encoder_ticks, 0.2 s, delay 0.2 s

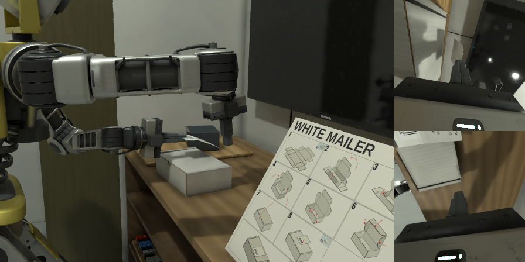R joints 93 26 -93 84 86 -85 -30, 523 -101 146, 14 0 -99, 99 -2 14, 0. L joints 26 25 -69 121 133 75 -16, 458 46 131, 99 -6 -9, 9 -1 100, 0. Torso joints 350. Base. Camera -70 -965 414, 49 85 -22, 87 -50 1
3106,2345,993,3009,3027,1084,1703,0,2339,2334,1259,3424,3561,2905,1866,0,350,0,0,2048

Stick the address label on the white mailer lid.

3106,2345,994,3008,3028,1084,1703,0,2323,2232,1218,3382,3494,2973,1841,0,350,0,0,2048
